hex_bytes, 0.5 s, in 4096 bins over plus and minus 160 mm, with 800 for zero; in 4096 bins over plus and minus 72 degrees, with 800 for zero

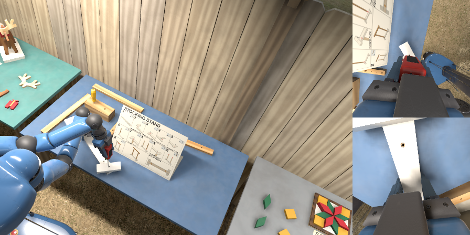R -330 1531 1031, 0 100 1, 79 0 61, 49. L -162 1337 813, 27 95 -13, -45 1 -89, 46. Base. Camera 1544, 12 77 63, 99 -15 0

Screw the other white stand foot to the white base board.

80080080080080080096B8047E77AA8008008009D5800800800
